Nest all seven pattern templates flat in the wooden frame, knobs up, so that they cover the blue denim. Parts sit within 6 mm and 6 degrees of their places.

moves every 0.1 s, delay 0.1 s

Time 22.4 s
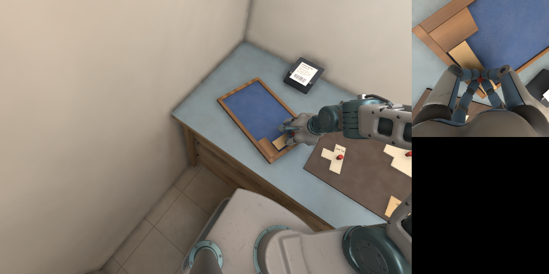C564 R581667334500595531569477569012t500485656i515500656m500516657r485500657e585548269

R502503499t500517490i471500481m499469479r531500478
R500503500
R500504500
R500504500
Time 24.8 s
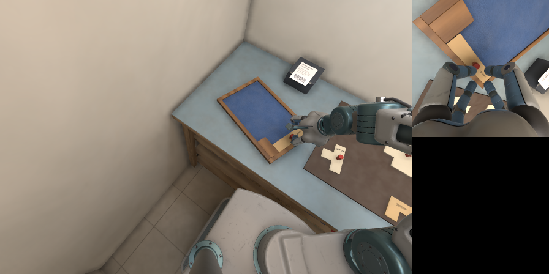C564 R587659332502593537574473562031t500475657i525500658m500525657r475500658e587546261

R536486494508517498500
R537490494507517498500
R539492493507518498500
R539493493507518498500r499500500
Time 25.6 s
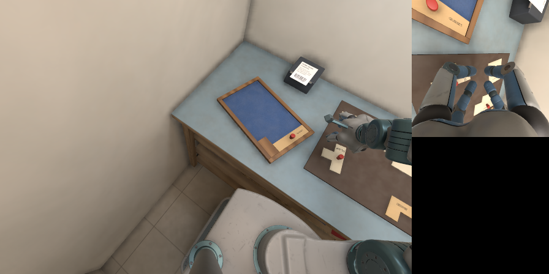C564 R619650327530584546591461511031t500475657i525500658m500525657r475500658e590544248

R541499494502519498500e506504508
R541500495501520499500
R541501494500520499500
R541501495500519500500
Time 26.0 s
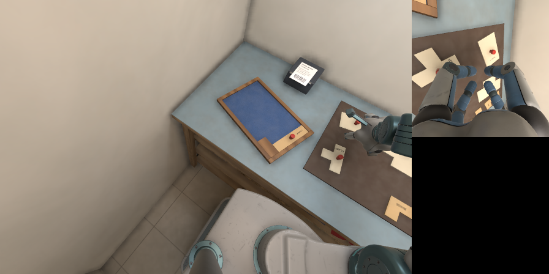C564 R637650324543582537590460484031t500475657i525500658m500525657r475500658e593546252

R542501495499519501500
R541502495499519502500
R541503495499519503500
R541504494498519504500
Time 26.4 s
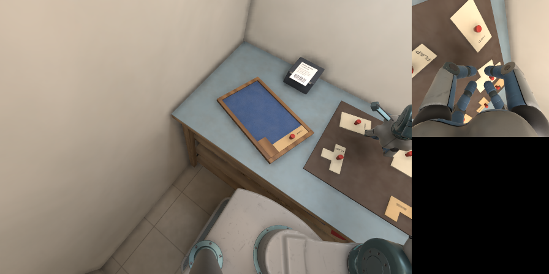C564 R655651321549584523583462460031t500475657i525500658m500525657r475500658e598549258

R540506494498519505500
R540507495499518505500
R539508496499518506500
R537509495499517507500
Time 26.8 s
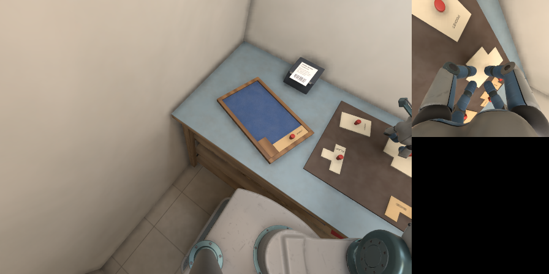C564 R672653319547588507572467440031t500475657i525500658m500525657r475500658e606553267

R533512496500515507500
R529513496500513506500
R523515497500510505500
R516517499501507505500
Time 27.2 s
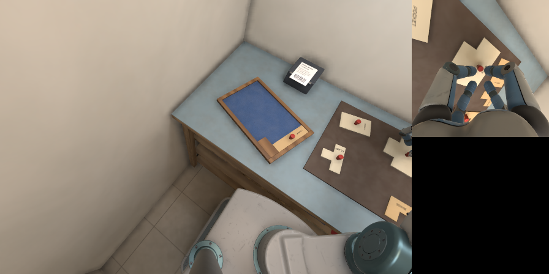C564 R686659316537593497560474425031t500475657i525500658m500525657r475500658e619563275

R509514499501504503500
R504507499
hold
hold
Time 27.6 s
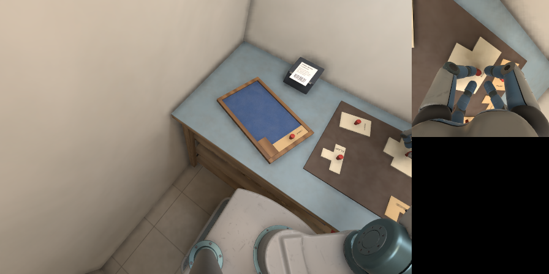C564 R689663316534594496558476422031t500475657i525500658m500525657r475500658e622566276

hold
R502509500
R503517499
R502519499
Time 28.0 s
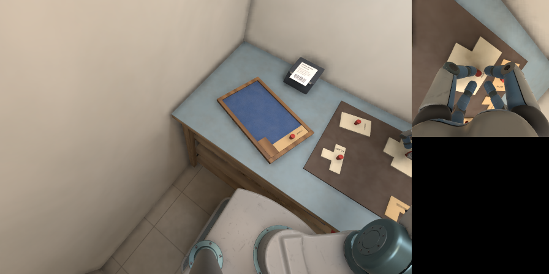C564 R689665316534594496558476422031t500475657i525500658m500525657r475500658e622566277

R500515500
R499508500
hold
hold
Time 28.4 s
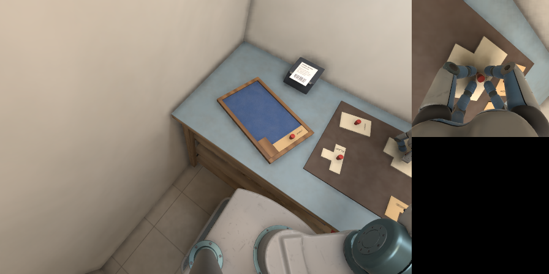C564 R689670316534594496558476422031t500475657i525500658m500525657r475500657e624569278

Rt500504500i495500500m500496500r505500500
hold
Rt500504500i495500500r505500500
Rt500504500i494500500m500496500r505500500
Rt500504500i495500500m500496500r505500500
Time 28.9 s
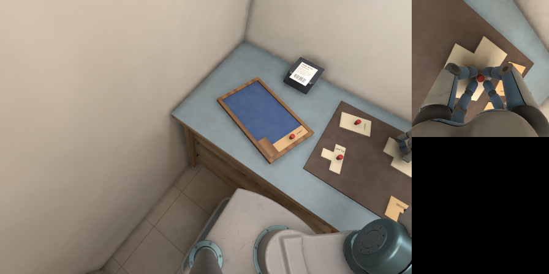C564 R689670316534594496558476422023t500479657i521500658m500521657r479500657e624569278

Rt500504500i494500500m500496500r505500500
Rt500505500i499500499m500496500r505500500
Rt500505500m500501500r500500499
R500501500t500503498i491500496m500494497r508500496
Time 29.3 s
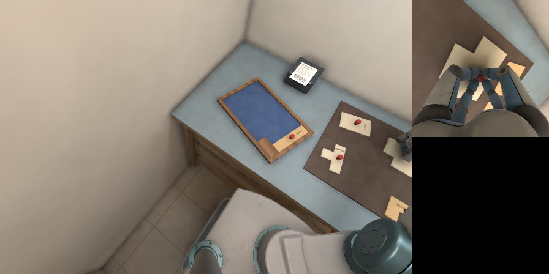C564 R689670316534594496558476422016t500483658i517500658m500518658r483500658e624569278

Rt500510493i479500489m500482490r519500489
R500500500t500513491i473500485m500475485r525500485
R500493500i475500486m500476486r524500486
R500485500i475500485m500476486
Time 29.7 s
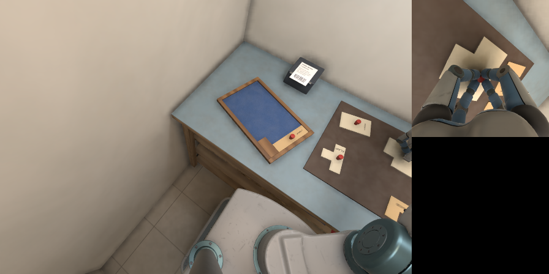C564 R689669316534594496558476422012t500486655i515500657m500517657r484500657e624568278

R500480500r525500485
R500480500t500512493i474501484m500475485
R500487500t500513493i474501484r526501484
Rt500514492i472501482m500473483r528501482
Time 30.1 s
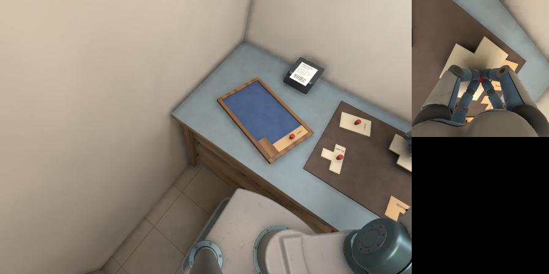C564 R689662316534594497558476422012t500486655i515500657m500517657r485500657e622566276

R500500500t500516491i469501480m500470481r530501480
Rt500517490i468501478m500469479r532501478
Ri468501478r532501478
R495498501500497500500i468501479r532501479
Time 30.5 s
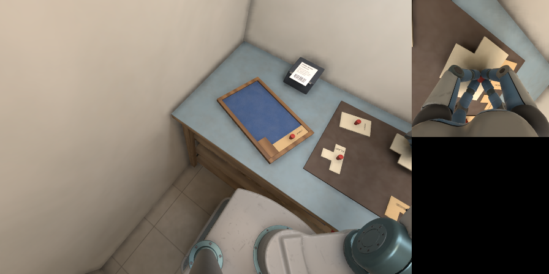C564 R689662316534594496558476422011t500487655i515500657m500517657r485500657e622565276

R487493503500492500500i468501479r532501479
R479490504500487500500t500516491i468501479r532501479
R474491505500484501500i468501478m500469479r532501478
R471493507500482501500i468501478r532501478
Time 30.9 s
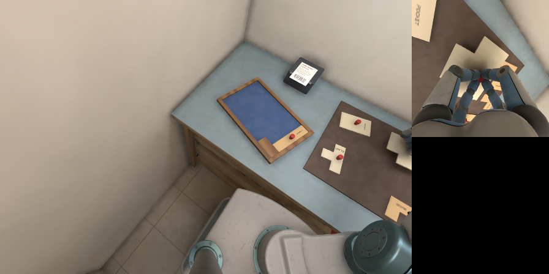C564 R683659317535594501568476431011t500487655i515500657m500517657r485500657e619562274

R470495507499481501500i468501478r532501478
R470495507499481500500i468502479r532502478
R470496507500481500500i468502479r532502478e487492485
R470496507500481501500i468502479r532502478
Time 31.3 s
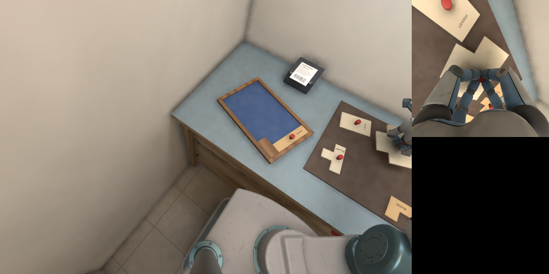C564 R671657321533594510584475452011t500487655i515500657m500517657r485500657e613556269

R470497506500481501500i468502479r532502478
R470498508500480501500i468502479r532502478
R470498507499480501500i468502479r532502478
R471497506500481501500i468502479r532502478
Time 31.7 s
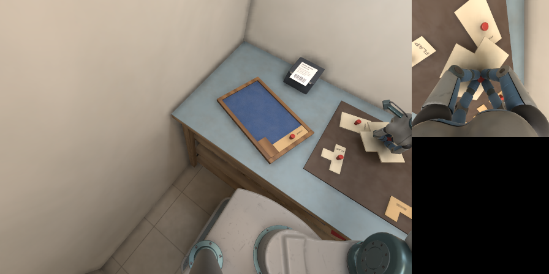C564 R657656324528594519595476479011t500487655i515500657m500517657r485500657e608553263

R470497507500481501500i468502479r532502478
R470498507500481500500i468502479m500468479r532502478
R470498507499481500500i468502479r532502478
R470498507499481500500i468502479r532502478
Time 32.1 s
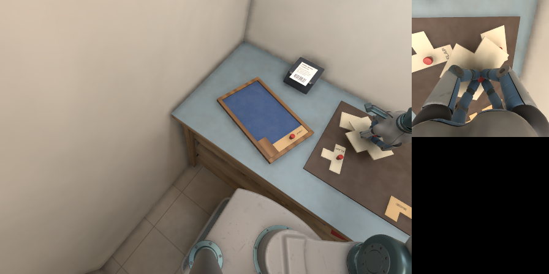C564 R645654327522594525597476506011t500487655i515500657m500517657r485500657e604550260

R471498508500481501500i468502479r532502478
R470499508500481501500i468503478r532503478
R471499507500481500500i468503478r532503478
R470499507499481500500i468503479r532503478
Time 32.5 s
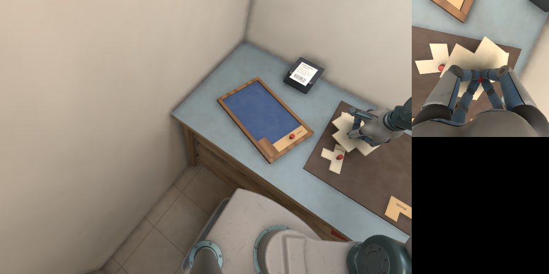C564 R630654331513594530590476536011t500487655i515500657m500517657r485500657e600548258

R470499507499481501500i468503479r532503478
R471500508500481501500i468503479r532503478
R470500507500480500500t500515492i468503479r532503478
R470500507500480500500i468503479r532503478
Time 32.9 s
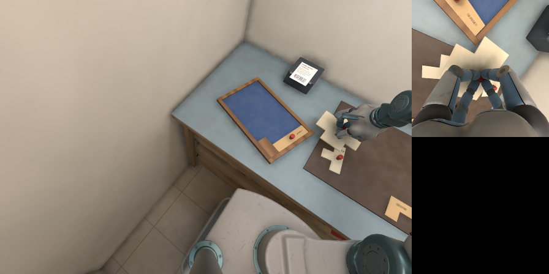C564 R619654334505595532579476557011t500487655i515500657m500517657r485500657e598548258

R470500508500481500500i468503479r532503478
R470500508500481500500i468503478m500468478r532503477
R470500507499481500500i468503478r532503477
R470500507499481501500i468503478r532503477
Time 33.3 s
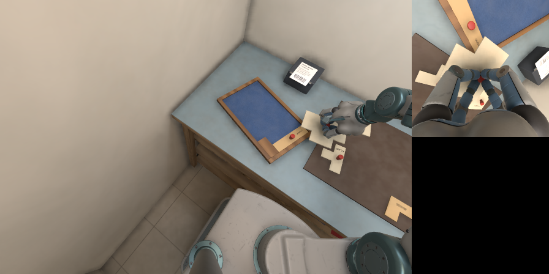C564 R606653337497595532559476577011t500486656i515500657m500517657r485500657e596548260

R471501508500481501500i468503478r532503477
R471501508500481500500i468503479r532503478
R470501508500481500500i468503479r532503478
R470502508500481500500i468503479r532503478e496506510
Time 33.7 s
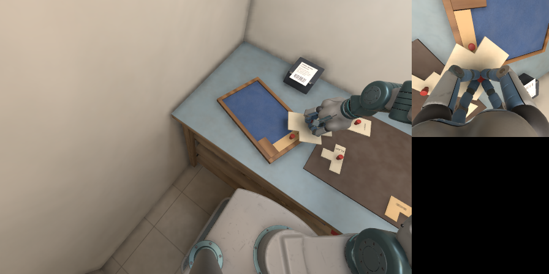C564 R593654340488595529536477590011t500486656i515500657m500517657r485500657e595548264

R470503508500480500500i468503479r532503478
R471503507500481500500i468503479r532503478
R470503509500481500500i468503479r532503478
R470504508500481500500i468503479r532503478
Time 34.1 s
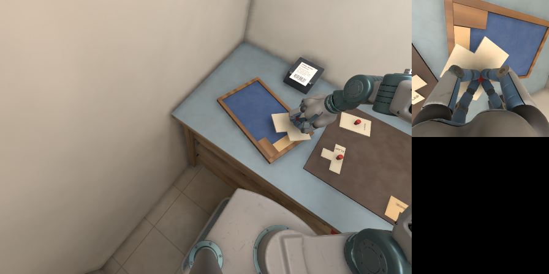C564 R580655343480595525509477597011t500486656i515500657m500517657r485500657e593550269

R470504507500481500500i468503479r532503478
R472506507500482500500i468504479r532503478
R474508508500483500500i468504478m500467477r532504477
R477510506500485500500i468504478r532504477
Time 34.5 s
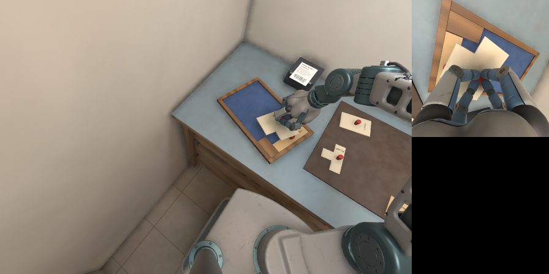C564 R568657347475595518482477596011t500486656i515500657m500517657r485500657e590552276

R481512505501488500500t500514492i468504478r532504477
R487514503500492500500i468504478r532504477
R493516502500496500500i468504478r532504477
R499513501i468504478r532504477
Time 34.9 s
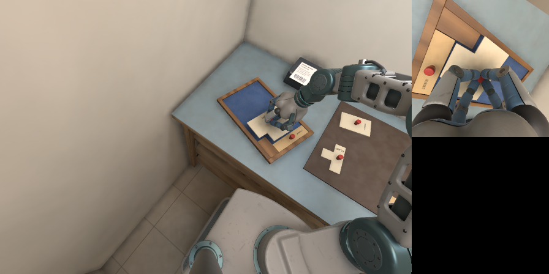C564 R561663348472595514467477592011t500486656i515500657m500517656r485500657e587556285

R501507499i468504478r532504477
Ri468504478r532504477
R500500500i468504478r532504477
Ri468504478r532504477
Ri468504478r532504477
R500503500499500499500i468504478r532504477
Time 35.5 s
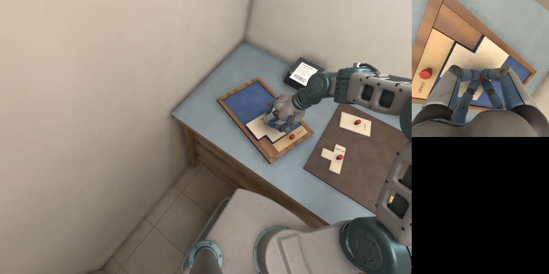C564 R561665348472595514467477592011t500486656i515500657m500517656r485500657e587557285

R500506501i468504478r532504477
R500505501499499499500i468504478r532504477
R500503500i468504478r532504477
R500503500i468504478r532504477
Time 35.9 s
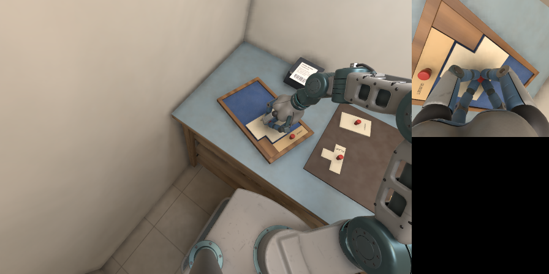C564 R561667349473596513466478592011t500486656i515500657m500517656r485500657e586558287

R500504500i468504478r532504477
R500504500i468504478r532504477
R500503499t500514493i468504478m500467476r532504477
R499502498i468504478r532504477
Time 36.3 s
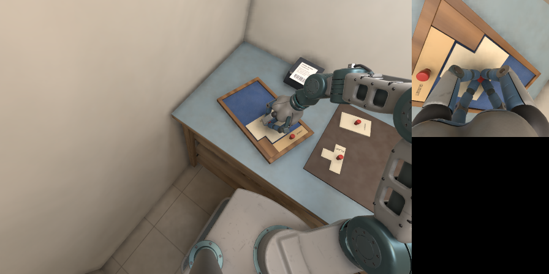C564 R561669349474596513466478592011t500486656i515500657m500517656r485500657e586559288

R499501497i468504478r532504477
Ri468504478m500468477r533504477
Ri468504478r533504477
Ri468504478m500467477r533504477
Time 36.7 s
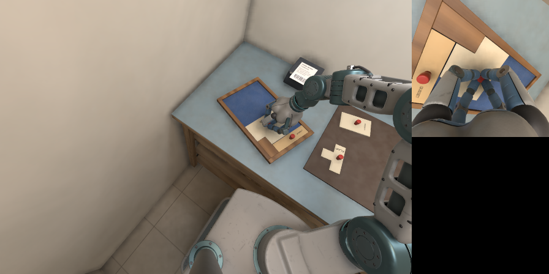C564 R561669348474596513466478592011t500486656i515500657m500517656r485500657e586558288

Ri468504479r532504477
Ri468504478r533504477
Rt500507497i483502491m500482490r518502490
Rt500501500i500500499m500501500r501500500
Rt500498500i502500500m500502500r498500500
Rt500496500i504500500m500504500r496500500
R500501500t500492500i508500500m500507500r492500499
Rt500491500i508500499m500508500r491500499
Rt500494501i505500500m500503500r495500500
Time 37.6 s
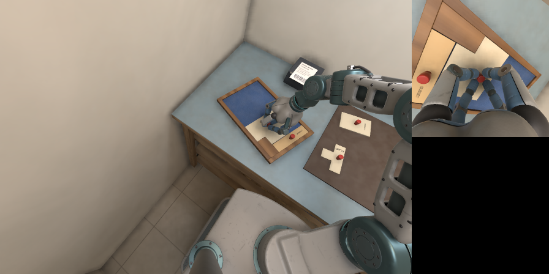C564 R561669348474596513466478592021t500482656i520500658m500521657r480500657e586558288

hold
R500494500
R500484500
R506476500501503502500
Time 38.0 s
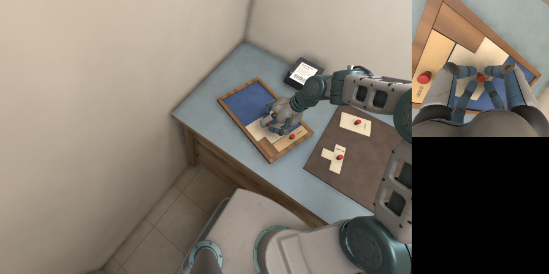C564 R561668348474596513466478592030t500476657i525500657m500525657r475500657e586558287

R515473499503507505500m500500501
R525475499504511508500
R531480499505513509500
R535485501505515508500
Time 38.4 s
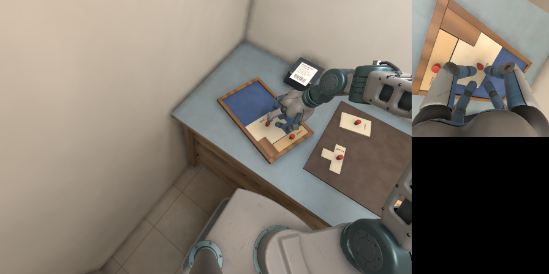C564 R566657348469593519476473593030t500476657i525500658m500525658r475500657e590554279

R536489500505516508500
R537492500505517507500
R538493500505517506500
R538494500505517505500e514502481
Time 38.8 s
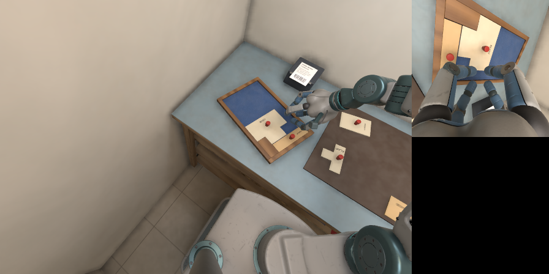C564 R581652348465587534501465594030t500476657i525500658m500525658r475500657e598552271

R539496500505518504500
R539497500504518503500
R539498501503518502500
R539500501501518501500
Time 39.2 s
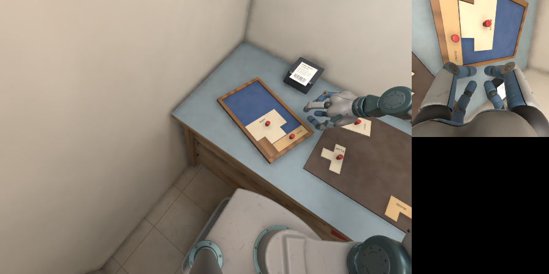C564 R597649349470583548527459587030t500476657i525500658m500525658r475500657e603552264

R540500500500519500500
R540501501499519499500
R540502501498518499500
R539503502497518499500
